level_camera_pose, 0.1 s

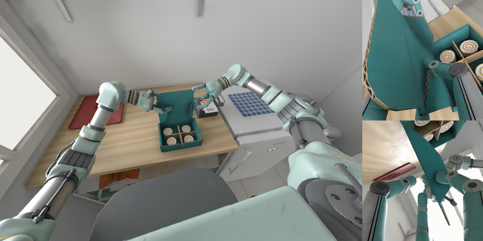R 57 383 462, -85 45 -28, -19 -75 -63, 35, tips 0 -20 147, 29 16 147, -19 11 146. L -52 385 428, 87 46 16, 18 1 -98, 0, tips 0 9 145, 5 -5 144, -6 -5 143. Base. Head -15 48. Camera 1399, 0 75 66, 100 0 0
R514596366415545472481425437035t500500500i500500500m500500500 L487596357587546516518501402000t500500500i500500500m500500500 B500500500 E500500

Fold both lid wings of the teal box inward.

R513596364415545472481425437028t500505500i499500500m504498500 L488596357587546516518501402000t500487493i485511489m515510489
